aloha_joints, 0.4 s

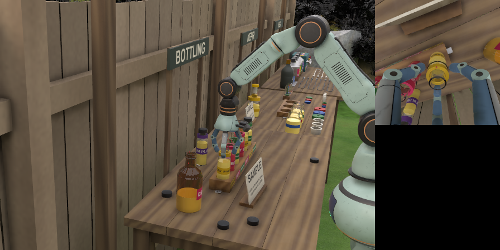R joints 3 29 101 1 44 -42, 499 -28 150, 0 0 -100, 79 61 0, 56, tips 0 -36 147, 31 18 146, -32 18 146. Torso joints 307. Base. Camera 117 1528 743, 31 -90 -30, -94 -34 4
[0.058, 0.510, 1.761, 0.011, 0.775, -0.724, 0.40, 0.000, -0.036, 0.147, 0.031, 0.018, 0.146, -0.032, 0.018, 0.146, 0.307, 0.000, 0.000, 0.000]

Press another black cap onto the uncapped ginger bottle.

[0.058, 0.505, 1.760, 0.011, 0.781, -0.724, 0.41, 0.000, -0.037, 0.147, 0.032, 0.019, 0.146, -0.033, 0.018, 0.146, 0.307, 0.000, 0.000, 0.000]
